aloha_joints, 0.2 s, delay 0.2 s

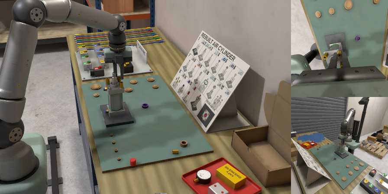R joints -40 20 -11 94 5 66 -56, 471 267 1047, -1 1 -100, 100 -10 -1, 14. Torso joints 487. Base. Camera 244 -1004 1667, 23 84 -49, 96 -26 -1
[-0.699, 0.348, -0.188, 1.648, 0.079, 1.153, -0.985, 0.13, 0.487, 0.000, 0.000, 0.000]

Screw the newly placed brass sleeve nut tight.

[-0.824, 0.359, -0.349, 1.649, 0.138, 1.152, -0.171, 0.10, 0.487, 0.000, 0.000, 0.000]
